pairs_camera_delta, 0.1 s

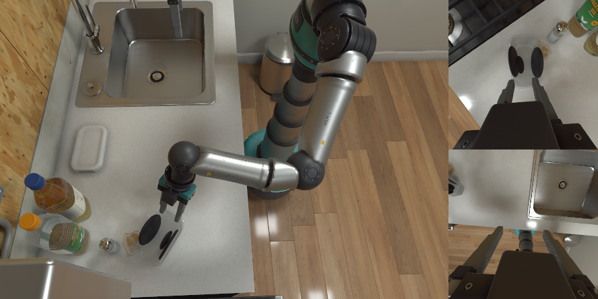R -110 -315 774, -2 43 90, -4 -90 43, 80. L -141 166 842, -25 66 71, -87 -47 13, 34. Camera 984, 2 -43 -90

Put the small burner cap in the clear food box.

R: position x=+0 y=+0 z=+0 rotation rx=+0.0 ry=-0.1 rz=+0.1 | L: position x=+23 y=-26 z=-10 rotation rx=+0.5 ry=+0.1 rz=+0.0 grip=+40
